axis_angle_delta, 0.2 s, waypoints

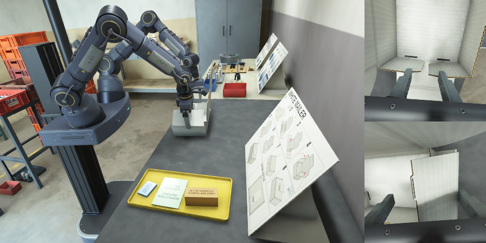R 522 -72 93, 6 23 -97, -8 -97 -23, 110. L 539 152 86, 4 0 -100, -100 9 -4, 46. Base. Camera 609 -971 541, -12 88 -46, 99 9 -9

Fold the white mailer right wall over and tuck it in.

right position: 0.1 0.2 0.0; rotation: 0.98 -0.14 0.13 0.6
left position: -0.2 0.0 -1.3; rotation: 0.04 0.99 0.12 0.9; gripper: 4.7
base: 0.0 0.0 0.0
